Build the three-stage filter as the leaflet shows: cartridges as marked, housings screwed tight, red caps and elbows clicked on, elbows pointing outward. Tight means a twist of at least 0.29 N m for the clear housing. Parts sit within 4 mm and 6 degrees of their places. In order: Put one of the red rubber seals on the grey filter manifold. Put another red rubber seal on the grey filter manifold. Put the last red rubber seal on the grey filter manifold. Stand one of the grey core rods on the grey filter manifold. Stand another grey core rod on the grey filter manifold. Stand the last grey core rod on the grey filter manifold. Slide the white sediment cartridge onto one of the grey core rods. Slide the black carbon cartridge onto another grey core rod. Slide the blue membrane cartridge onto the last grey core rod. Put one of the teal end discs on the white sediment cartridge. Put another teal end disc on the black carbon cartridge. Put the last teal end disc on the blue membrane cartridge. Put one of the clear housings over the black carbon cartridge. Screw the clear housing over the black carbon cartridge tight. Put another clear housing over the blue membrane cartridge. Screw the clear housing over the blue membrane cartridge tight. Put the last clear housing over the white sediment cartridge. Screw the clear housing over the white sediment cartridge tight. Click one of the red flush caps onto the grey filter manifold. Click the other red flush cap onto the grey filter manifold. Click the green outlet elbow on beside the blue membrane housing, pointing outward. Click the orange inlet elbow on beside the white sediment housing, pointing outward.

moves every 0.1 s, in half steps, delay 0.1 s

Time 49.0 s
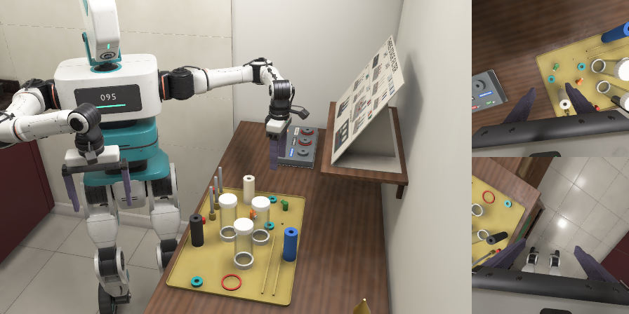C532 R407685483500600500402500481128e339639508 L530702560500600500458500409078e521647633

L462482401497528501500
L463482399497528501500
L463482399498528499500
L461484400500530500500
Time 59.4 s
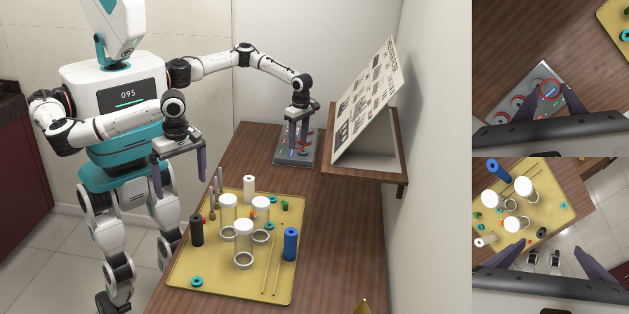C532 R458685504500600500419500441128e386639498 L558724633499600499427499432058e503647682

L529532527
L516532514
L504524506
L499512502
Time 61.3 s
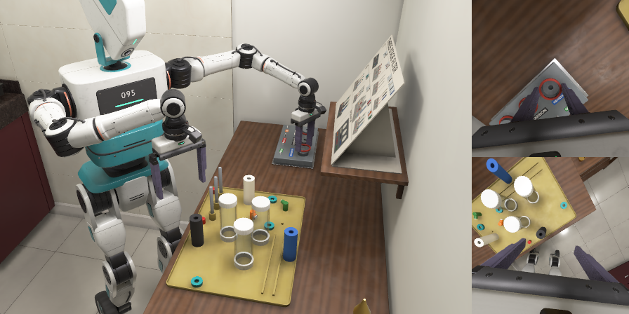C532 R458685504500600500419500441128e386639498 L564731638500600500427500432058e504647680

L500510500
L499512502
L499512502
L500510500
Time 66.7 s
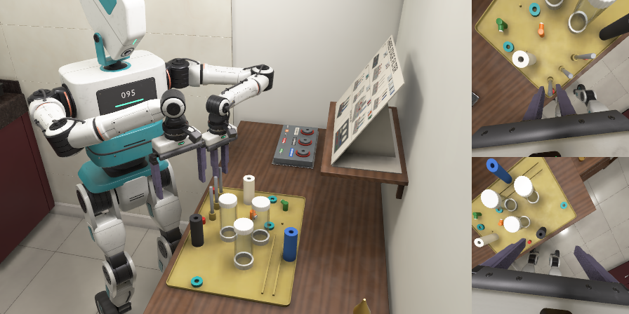C532 R458685504500600500419500441128e386639498 L482718570500600500427500432030e520653635

L500500500500500500470
hold
hold
hold
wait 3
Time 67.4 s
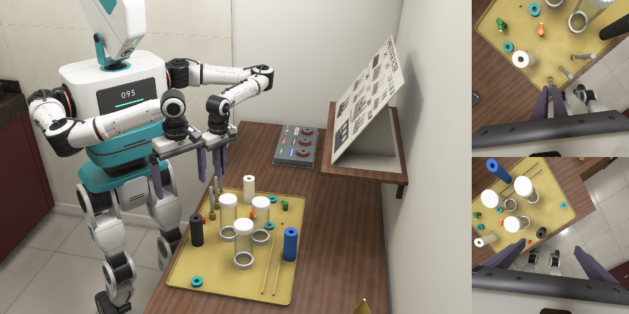C532 R458685504500600500419500441128e386639498 L482718570500600500427500432011e520653635

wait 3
L500480500e501482498
L502458501e501474498
L510438507
L523428517502500501500
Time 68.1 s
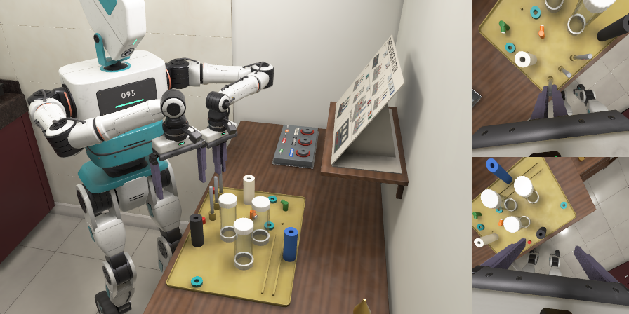C532 R458685504500600500419500441128e386639498 L482714570500600499427500432011e520650635

L546434535
L567450551
L577466562
L579476568
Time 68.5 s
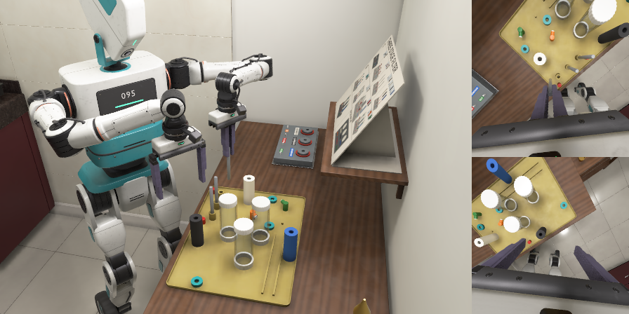C532 R458685504500600500419500441128e386639498 L494699579499600500427499432011e518646652

L578484569
L578490569
L577494571
L575496575
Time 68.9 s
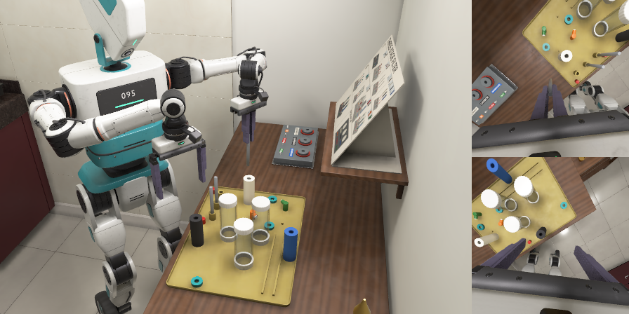C532 R458685504500600500419500441128e386639498 L509696593499600500426499432011e513646666

L575496577501502498500
L572496578
L571496579
L568496580
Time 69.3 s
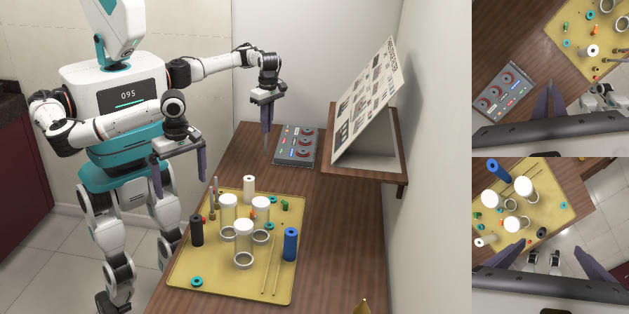C532 R458685504500600500419500441128e386640498 L526695610499600500426499433011e505647679

L566496581
L565496583
L564496585e481504522
L561496586e485504517
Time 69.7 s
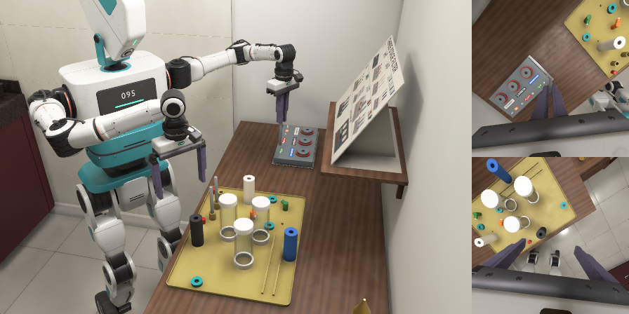C532 R458685504500600500419500441128e386640498 L541694628499600500426499433011e499646687

L559496587e487502514
L558496589501500498500e491502509
L556496588
L555500590
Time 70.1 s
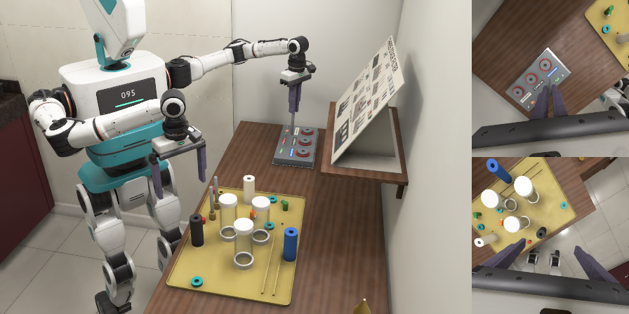C532 R458685504500600500419500441128e386639498 L554693647499600499426499433011e496647690

L552504593
L550508592
L549518589
L544528585
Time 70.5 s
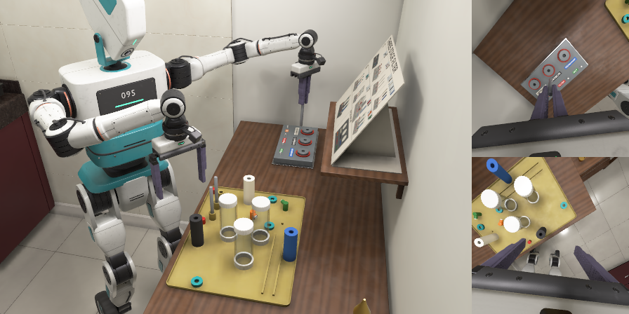C532 R458685504500600500419500441128e386639498 L565694668499600499426499433011e497646689

L533540566
L524546544
L514542522
L506532507
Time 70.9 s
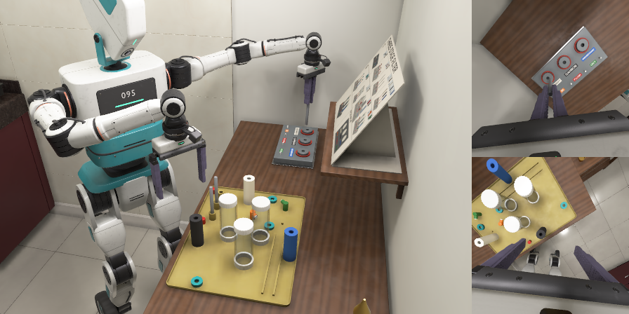C532 R458685504500600500419500441128e386639498 L573703684499600500426499433011e499646687

L502516501
hold
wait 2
L501502498
L502504496498500499500
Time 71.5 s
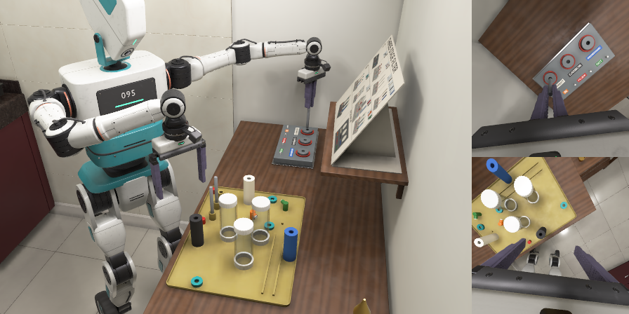C532 R458685504500600500419500441128e386639498 L574706684500600500426500433011e499646687

L502508496
L501510498
L500510500
L500510500
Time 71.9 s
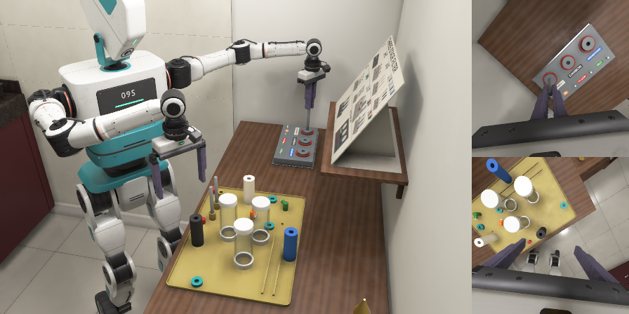C532 R458685504500600500419500441128e386639498 L574708683500600499426500433011e499646687

L499512497
L499512497
L501510498
L501508498497500501514
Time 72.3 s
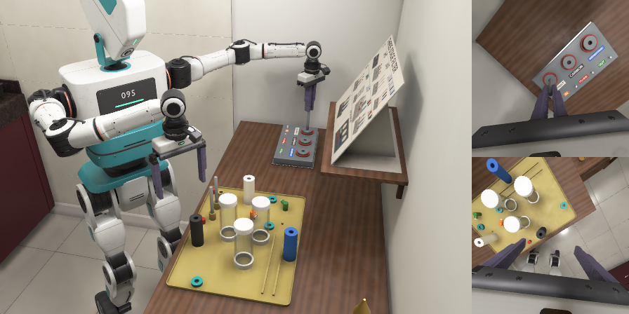C532 R458685504500600500419500441128e386639498 L574710684501600500426500433011e499646687

L501504498497500501510
hold
hold
hold
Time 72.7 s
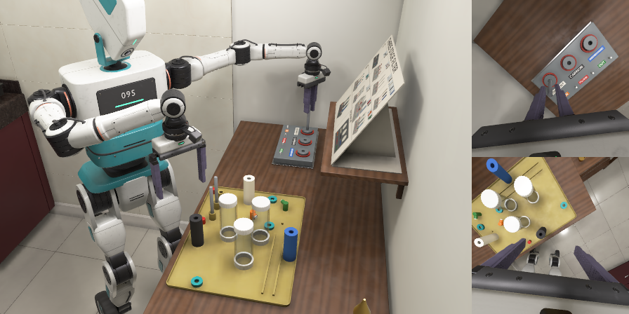C532 R458685504500600500419500441128e386639498 L574711683500600499426499433025e499646687

hold
hold
hold
L500480500
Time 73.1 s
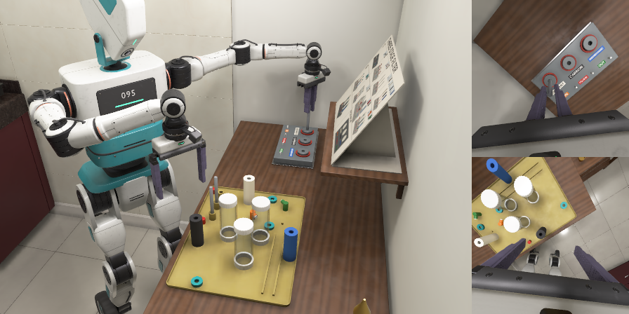C532 R458685504500600500419500441128e386639498 L574711683500600499426499433021e499646687

L498456499
L495436487
L490426469
L481434441
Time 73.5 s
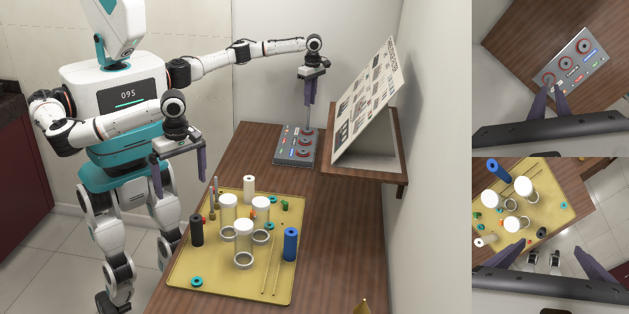C532 R458685504500600500419500441128e386639498 L573698680500600499426499433021e499646687

L473452417502500501509
L467472405e502506501
L462488401e503506499
L459498399e504504497
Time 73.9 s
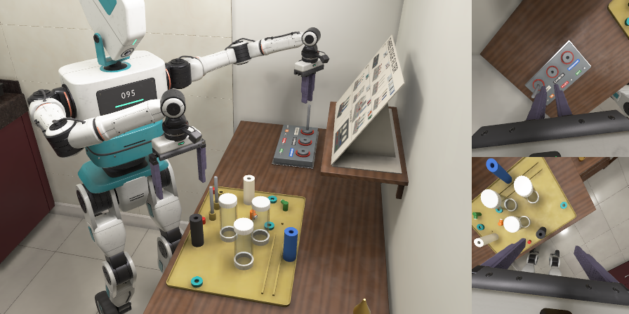C532 R458685504500600500419500441128e386639498 L567691663501600500426501433021e499646687

L456502400
L453504401
L451504402
L448506403
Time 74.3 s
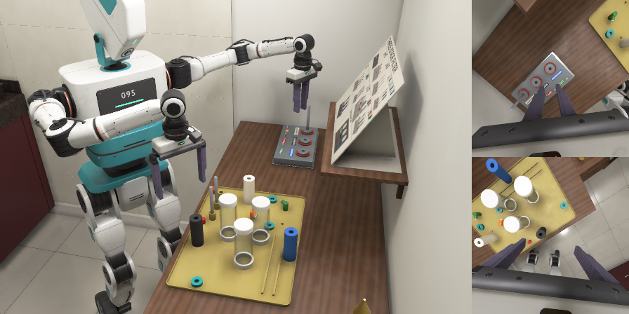C532 R458685504500600500419500441128e386639498 L556691639501600500426501433030e501646685

L447506405
L445504406
L442504407
L438504410
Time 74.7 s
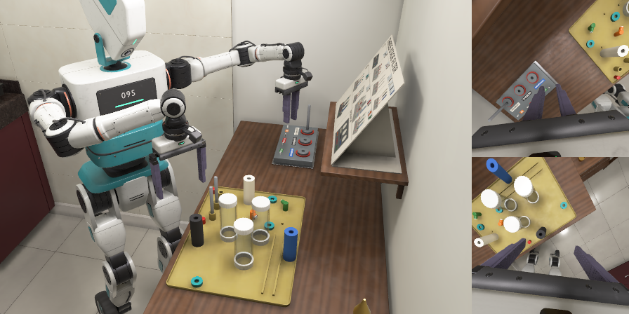C532 R458685504500600500419500441128e386639498 L544692618501600500426500433030e505646679

L437504413
L434504414
L431504415
Re502500501 L430502419e527494446
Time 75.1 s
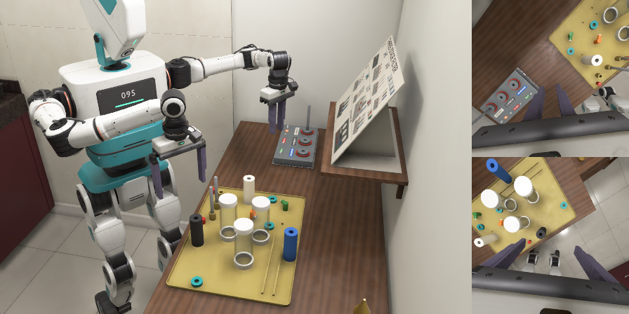C532 R458685504500600500419500441128e386639498 L531693601501600500426500433030e510646672

L428502422e525490441
L425502423
L423504424
L422504426499498502500
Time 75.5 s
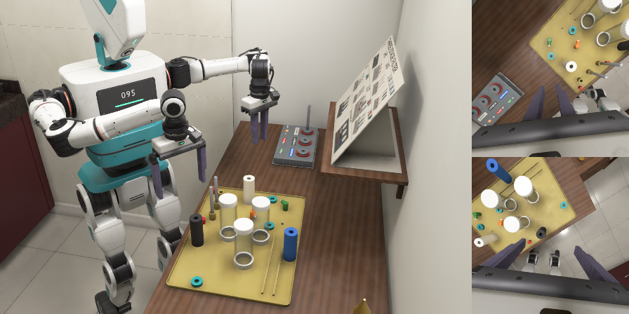C532 R458685504500600500419500441128e386639498 L512693582501600500426500433030e517645654

L420504430
L419506432
L419510433e506494412
L417518437e500492414
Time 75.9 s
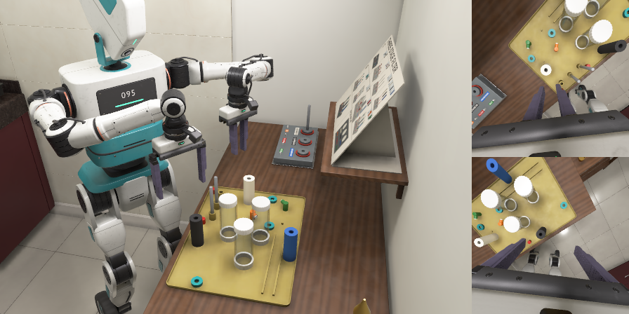C532 R458685504500600500419500441128e386639498 L496694568500600500427500432030e520645640

L421524443e495502416
L437536455
L455544468
L476540485
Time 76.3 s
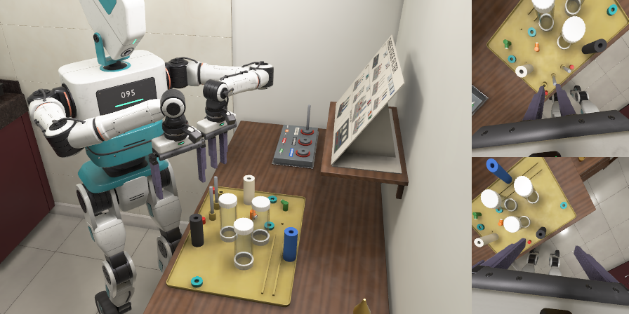C532 R458685504500600500419500441128e386639498 L480702556500600500427500432030e519647620

L492530494
L498516499
L500506500500500500500
hold
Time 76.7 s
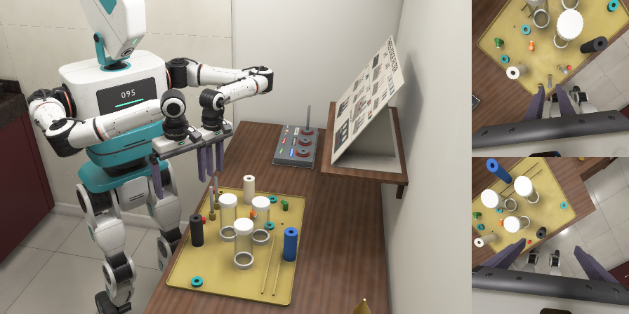C532 R458685504500600500419500441128e386639498 L478706556500600500427500432030e518649619

hold
L502516501
L502532501
L502542501
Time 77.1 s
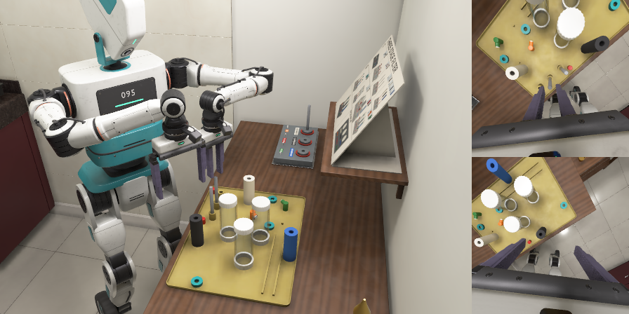C532 R458685504500600500419500441128e386639498 L479709556500600500427500432030e518649619

L500542500
L501534498
L500522500
L500512500
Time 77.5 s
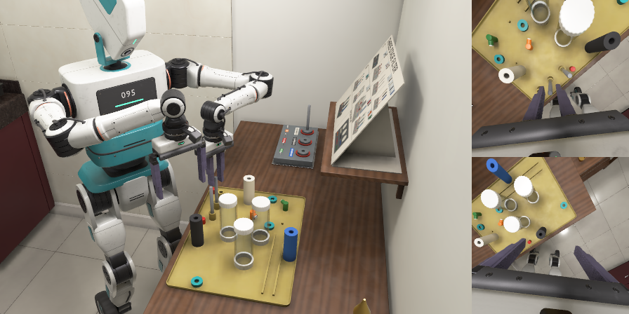C532 R458685504500600500419500441128e386639498 L479717556500600500427500432030e518653620

hold
hold
L500498500500500500470
hold
L500500500
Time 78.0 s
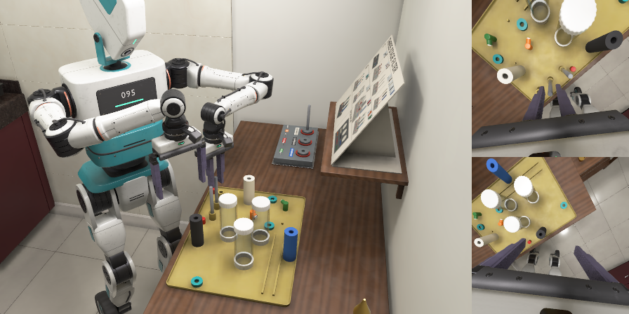C532 R458685504500600500419500441128e386639498 L479718556500600500427500432030e518654620

hold
hold
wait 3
L500480500
L500456500
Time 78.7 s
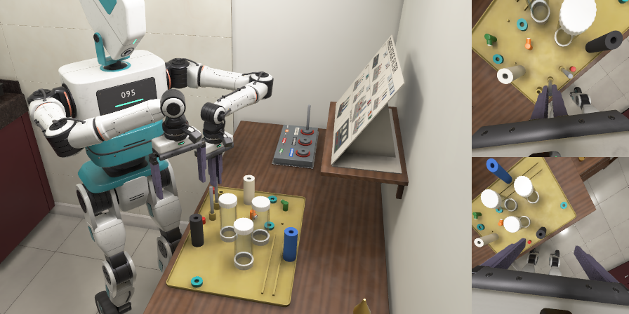C532 R458685504500600500419500441128e386639498 L479718556500600500427500432011e518654620

Re502500501 L504430502e501462498
L508412506
L522404515
L538410527
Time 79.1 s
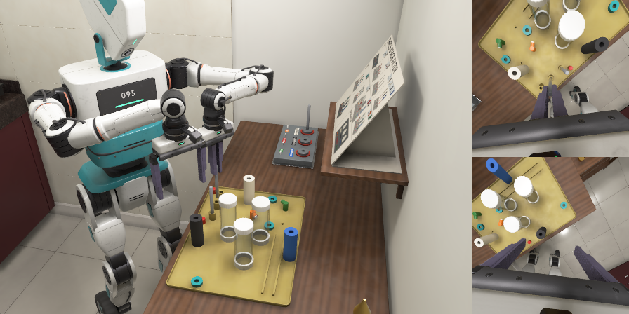C532 R458685504500600500419500441128e386639498 L480703556500600499427500432011e519647620

L558428542
L572450553
L580470561
L582486565
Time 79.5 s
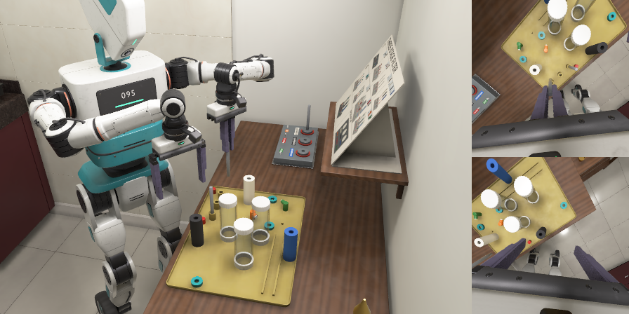C532 R458685504500600500419500441128e386639498 L492687565500600499427499432011e520642632

L581496568
L580500570501502498500
L579504572
L576506573
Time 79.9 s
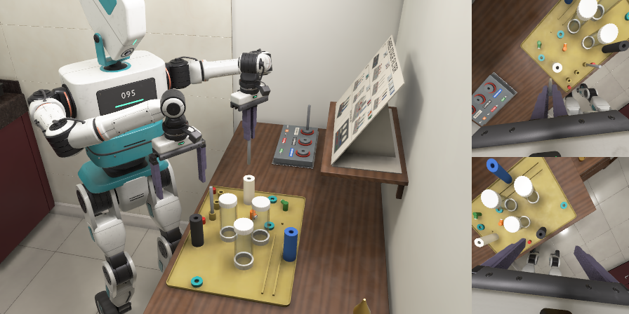C532 R458685504500600500419500441128e386639498 L512685582500600499426499433011e517644655

L575506575
L574504578
L571506579
L568506580
